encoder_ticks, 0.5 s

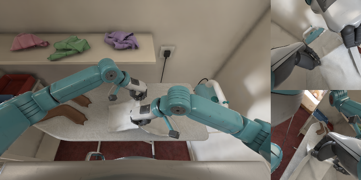R joints 34 33 -62 126 49 -70 -5, 279 -19 1028, 0 0 -100, 18 98 0, 0, tips 17 41 123, 17 56 124, 5 41 123. L joints 51 23 -66 97 64 -62 -17, 404 -13 1029, 0 0 -100, -19 98 0, 0, tips 18 -45 122, 21 -58 124, 4 -48 125. Torso joints 479. Base. Head 0 54. Camera 97 0 1526, 58 0 -81, 0 -100 0
2430,2420,1338,3487,2604,1250,1987,0,17,41,123,17,56,124,5,41,123,2625,2307,1292,3157,2771,1337,1857,0,18,-45,122,21,-58,124,4,-48,125,479,0,0,2048,2047,2667

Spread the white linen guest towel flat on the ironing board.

2493,2415,1380,3542,2679,1180,2027,0,19,65,110,20,39,117,5,36,120,2664,2319,1328,3222,2780,1283,1940,0,19,-68,110,20,-44,117,5,-39,120,479,0,0,2048,2048,2667
